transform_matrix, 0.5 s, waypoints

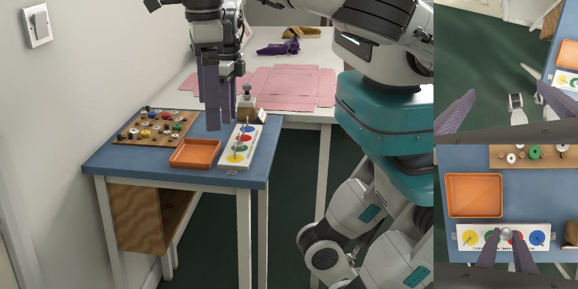R 398 -180 91, 1 -1 -100, -48 -88 0, 26. L 481 166 258, 0 0 -100, 0 -100 0, 128. Base. Camera 544 917 561, -9 -89 -45, -99 12 -4
right matrix: 0.877 -0.481 0.006 0.398 -0.481 -0.877 -0.006 -0.180 0.008 0.002 -1.000 0.091; gripper: 0.026
left matrix: 1.000 0.000 0.000 0.481 0.000 -1.000 0.001 0.166 0.000 -0.001 -1.000 0.258; gripper: 0.128
base: 0.000 0.000 0.000

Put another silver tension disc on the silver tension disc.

right matrix: 0.867 -0.499 -0.002 0.378 -0.499 -0.867 0.001 -0.134 -0.002 0.000 -1.000 0.079; gripper: 0.020
left matrix: 1.000 0.000 0.000 0.481 0.000 -1.000 0.000 0.166 0.000 0.000 -1.000 0.258
